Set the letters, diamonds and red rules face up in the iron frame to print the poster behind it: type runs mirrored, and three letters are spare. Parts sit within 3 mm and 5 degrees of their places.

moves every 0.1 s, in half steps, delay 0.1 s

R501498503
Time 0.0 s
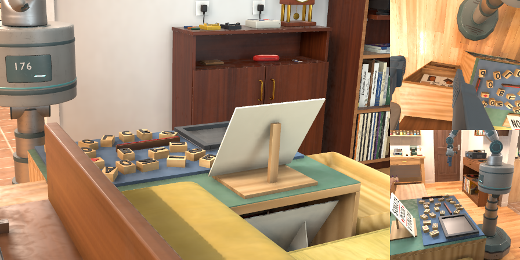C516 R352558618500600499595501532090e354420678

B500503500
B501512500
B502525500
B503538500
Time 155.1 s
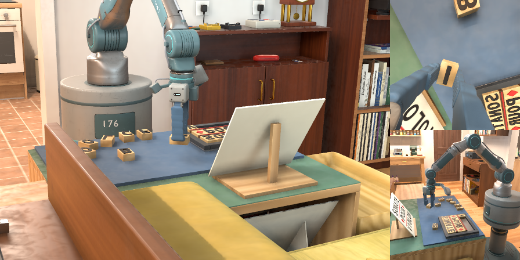C516 R497610613500600499520501598032e460490683

R542494630502548501500
R543496631503550499500
R543498631501552498500
R542498633501552498500
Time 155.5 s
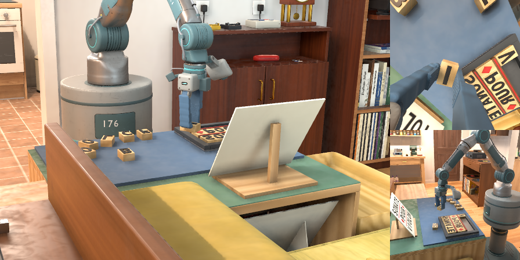C516 R506609638500600499551501586032e464481696

R540498629501550498500
R540500624501548498500
R535504611501542498500
R530510593501536498500
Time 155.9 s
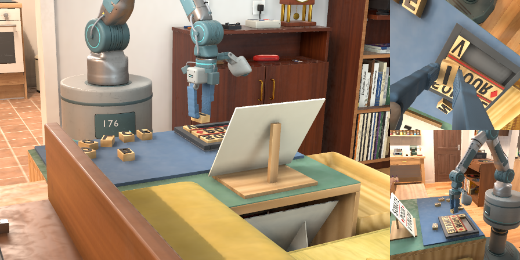C516 R514609664500600499578501563032e468475710

R520514568501526498500
R512516544501518498500
R506514523
R502508511501504498500
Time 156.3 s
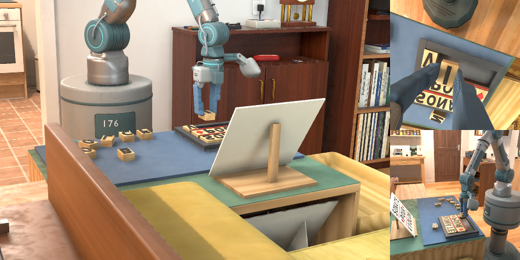C516 R519612679500600499589500546032e471474716

R501504503
hold
hold
hold
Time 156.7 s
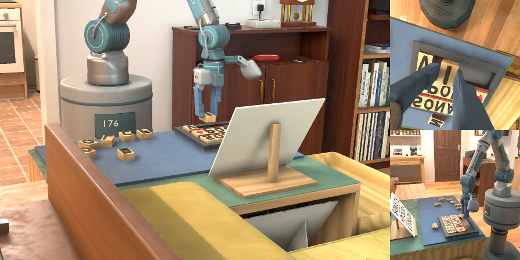C516 R520614680501600499590500544032e472475715

R497508501
R497516498
R497520498
R498516499
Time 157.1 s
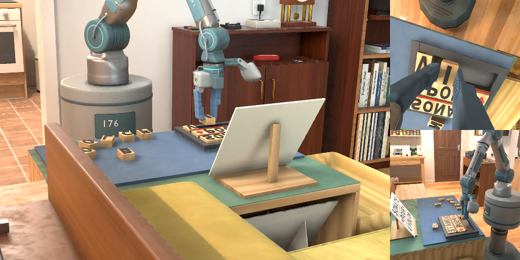C516 R520616680501600499590500544032e473476715

R500510500
R501506496
R501506496500500500500
R498512499
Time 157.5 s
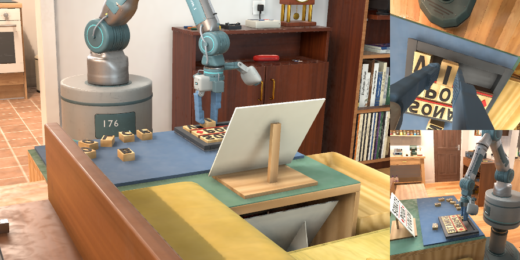C516 R520619679501600499590500544032e475477713

R499516502
R499516502
R497512501
R497504501
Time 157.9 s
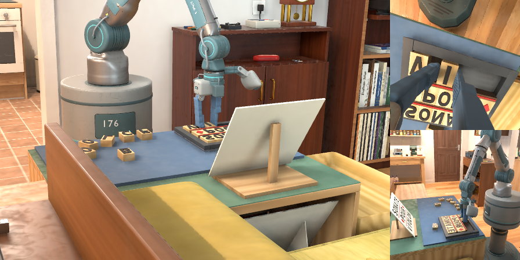C516 R520622679501600499590500544032e477479712

hold
R499498502
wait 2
R497498501500500500510
R497498501500500500504
hold
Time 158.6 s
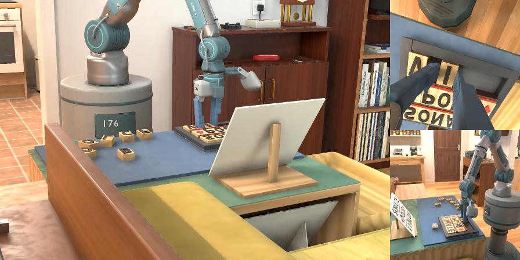C516 R520623679501600499590500544032e477480711

hold
R499492502
R501480503
R497476501
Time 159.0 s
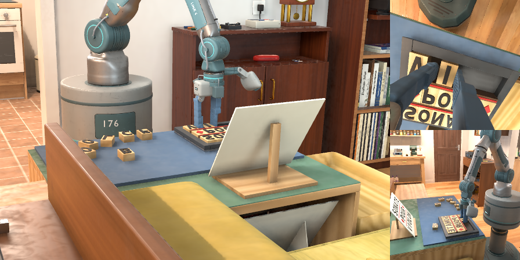C516 R520622679501600499590500544037e477480711

R484484495
R472496489
R468500486
R474498488
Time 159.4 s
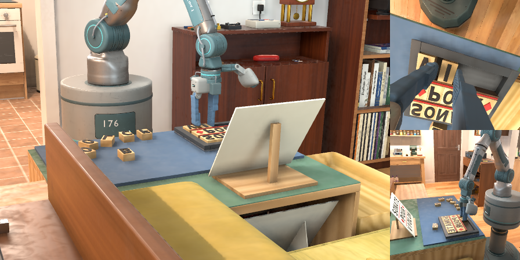C516 R517620678501600499590500544037e475478712

R483498493
R491496496
hold
R497498501
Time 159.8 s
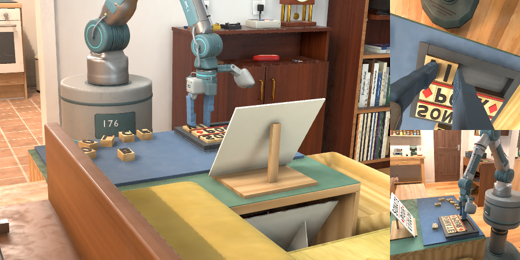C516 R514620676501600499590500544037e473477711

R497498501
hold
R497496501
R502490504
R505480503
R495466497
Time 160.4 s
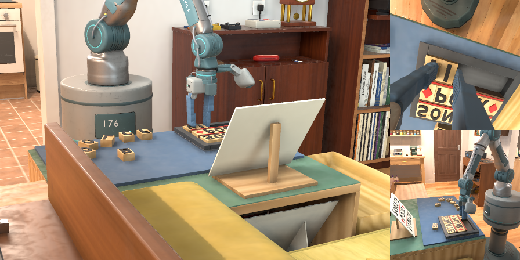C516 R515620676501600499590500544037e473477711

R473458482500496500500
R443464460500494500500
R417476441500490500505
R394488424500488500500
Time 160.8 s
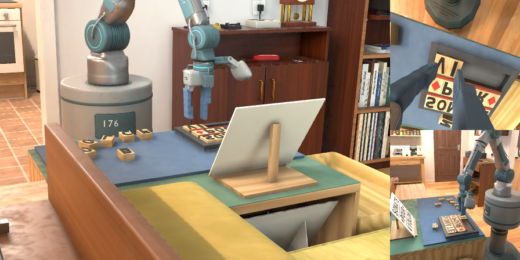C516 R510613673501600499589500546037e467473712

R382494418500486500500
R376498412499486502500
R376498412499486502500
R376498412499486502500
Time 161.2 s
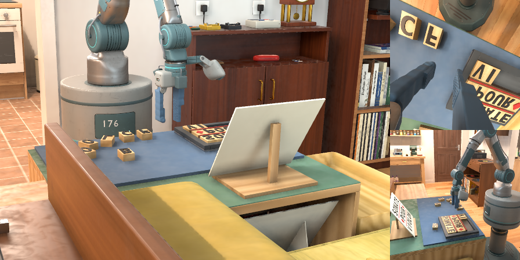C516 R488612657501600500584499554042e455472705

R376498412499486502500
R376500412498486503500
R376500412498486503500
R381500415498486503500
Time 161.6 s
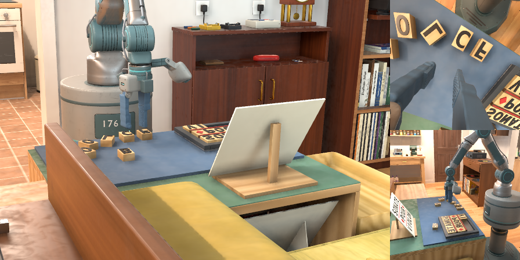C516 R463612639501600500578499562042e443474696

R388504419499486502500
R405510430499488502500
R424516445498490503500
R449518464498494503500
